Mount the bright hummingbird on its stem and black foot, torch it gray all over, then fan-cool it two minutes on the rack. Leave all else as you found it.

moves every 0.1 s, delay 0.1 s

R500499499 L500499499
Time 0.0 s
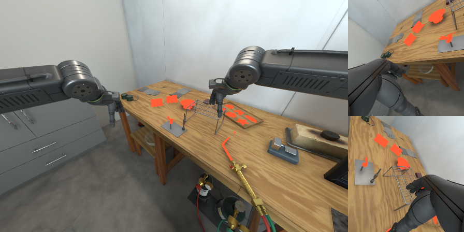C535 R538563353500600500497500600081t513490603i518589604m503590605r489590602l476588586e598522281 L441570347500600500503500400081t513510603i518411604m503410605r489410602l476412586e386528271 E498534

E491500
E470501
E438501
E403502
E374502
E355503
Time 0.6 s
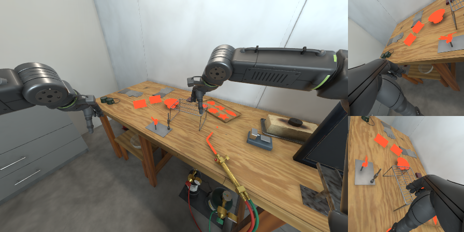C535 R513563359500600500477500597081t513490603i518589604m503590605r489590602l476588586e586522300 L419569334500600500523500403081t513510603i518411604m503410605r489410602l476412586e380528249 E487534

E348503
E353503
E371502
E400502
E436501
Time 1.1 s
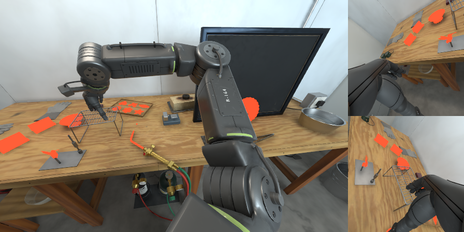C536 R421563335500600500417500556081t513490603i518589604m503590605r489590602l476588586e514522342 L369569253500600500583500444081t513510603i518411604m503410605r489410602l476412586e399528164 E444535

hold
hold
hold
hold
hold
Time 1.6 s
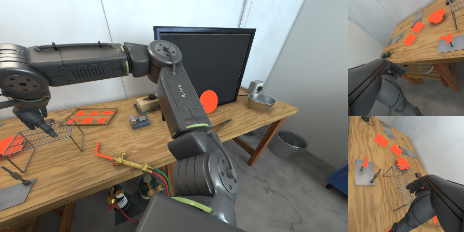C536 R400563316500600500407500536081t513490603i518589604m503590605r489590602l476588586e489522344 L367569224500600500593500464081t513510603i518411604m503410605r489410602l476412586e416528144 E431535

hold
E501501
E515511
E542532
E574556
E596573
E597574
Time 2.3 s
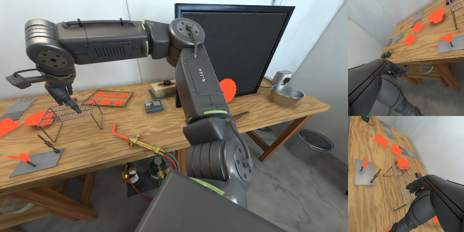C546 R422559337500600500418500557081t513490603i518589604m503590605r489590602l476588586e516519343 L369566255500600500582500443081t513510603i518411604m503410605r489410602l476412586e398525166 E445546

E576558
hold
hold
hold
hold
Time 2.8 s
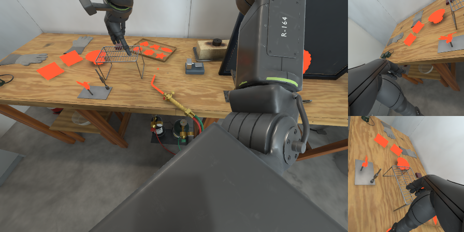C558 R452556355500600500435500576081t513490603i518589604m503590605r489590602l476588586e544515336 L380562290500600500565500424081t513510603i518411604m503410605r489410602l476412586e385521196 E460557

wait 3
R501499499 L501498499
R501495499e499496500 L501495499e500496501
R501490499e499491500 L501490499e500491501
R501483499e499484501 L501484499e500484501
R501478499e499478501 L501478499e500478501
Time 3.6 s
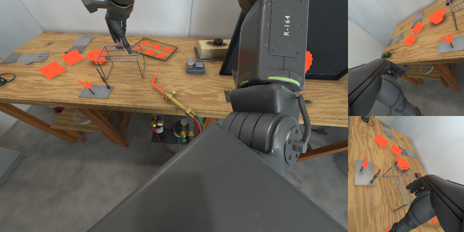C558 R453555355500600500435500576081t513490603i518589604m503590605r489590602l476588586e544515336 L380562290500600500565500424081t513510603i518411604m503410605r489410602l476412586e385521196 E460557

R501472499e499474500 L501472499e500473502
R501466500e499471500 L501466500e500471502
R501465500e499470500 L501465500e500470502
R501465499e498469500 L501465500e500469502
R501468499e499469500 L501468499e500469501
